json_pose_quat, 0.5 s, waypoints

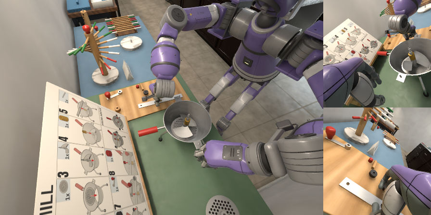R 557 -165 834, 0 0 -100, -37 -93 0, 22, tips 16 21 106, 17 72 108, 6 44 75, -10 40 66. L 637 222 1008, 0 0 -100, -54 84 0, 26, tips 15 -27 125, 23 -67 126, 6 -67 125, -10 -40 66. Base. Camera 823 220 1448, -35 -44 -83, -78 63 0
{"right": {"position": [0.557, -0.165, 0.834], "rotation": [0.000, 0.983, -0.186, 0.001], "gripper": 0.022, "thumb": [0.016, 0.021, 0.106], "index": [0.017, 0.072, 0.108], "middle": [0.006, 0.044, 0.075], "ring": [-0.010, 0.040, 0.066]}, "left": {"position": [0.637, 0.222, 1.008], "rotation": [0.000, 0.281, -0.960, 0.000], "gripper": 0.026, "thumb": [0.015, -0.027, 0.125], "index": [0.023, -0.067, 0.126], "middle": [0.006, -0.067, 0.125], "ring": [-0.010, -0.040, 0.066]}, "base": [0.000, 0.000, 0.000]}

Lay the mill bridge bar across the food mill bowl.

{"right": {"position": [0.557, -0.166, 0.805], "rotation": [0.000, 0.983, -0.185, 0.002], "index": [0.017, 0.072, 0.107], "middle": [0.007, 0.044, 0.074], "ring": [-0.010, 0.040, 0.067]}, "left": {"thumb": [0.015, -0.026, 0.125], "ring": [-0.010, -0.040, 0.065]}}
